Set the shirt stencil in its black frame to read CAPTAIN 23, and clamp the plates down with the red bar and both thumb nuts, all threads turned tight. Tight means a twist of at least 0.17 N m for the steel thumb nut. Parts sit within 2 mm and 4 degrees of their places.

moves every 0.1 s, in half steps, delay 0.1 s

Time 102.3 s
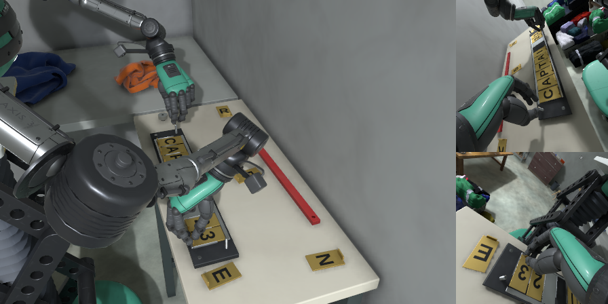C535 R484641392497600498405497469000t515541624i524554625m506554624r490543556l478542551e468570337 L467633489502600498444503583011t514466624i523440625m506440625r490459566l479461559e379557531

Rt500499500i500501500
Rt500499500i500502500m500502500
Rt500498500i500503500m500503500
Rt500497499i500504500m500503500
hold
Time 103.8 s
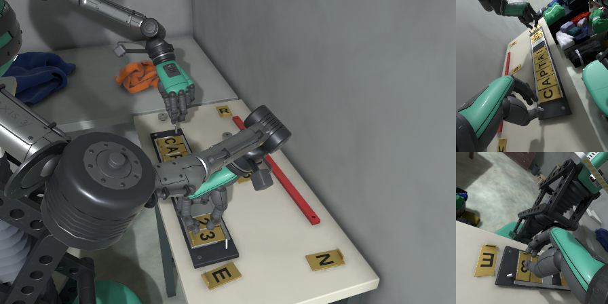C535 R493633391495600499401495511011t515534624i524560625m507560626r490540566l478539558e468566333 L467633489502600498444503583011t514466624i523440625m506440625r490459566l479461559e379557531

R574502488502600501500 L500500500
R574502488502602501500
R574500488502604501500
R576500488503604499500e477494456
R576502488501604498500e474492452
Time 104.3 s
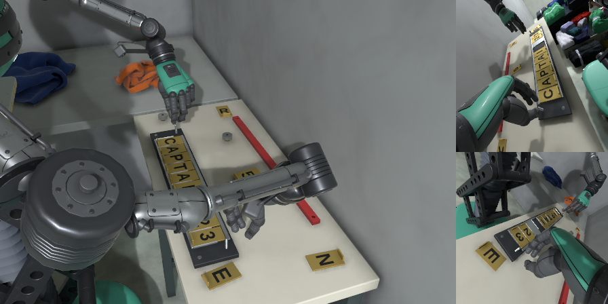C535 R513633388495600505447493585011t515534624i524560625m507560626r490540566l479539560e464566325 L467633489502600498444503583011t514466624i523440625m506440625r490459566l479461559e379557531

R574502490503604497500e472494454
R574500490503604497500e471494455
R574498490503604497500
R573500491503602497500
R568500494502596494500
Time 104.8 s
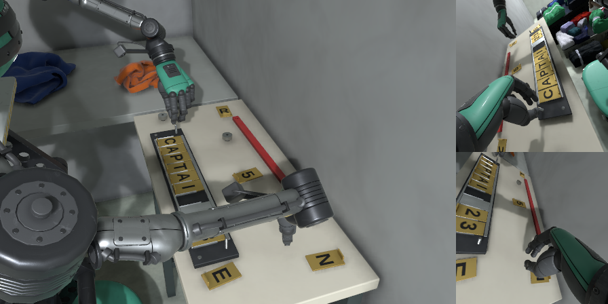C535 R532634385501600509535492593011t515534624i524560625m507560626r490540566l479539560e458565315 L467633489502600498444503583011t514466624i523440625m506440625r490459566l479461559e379557531

R562498496502588494500e492504494
R559498499502582494500e486530512
R557498498502582494500e488546530
R555506497500580494500
R549522497500570496500
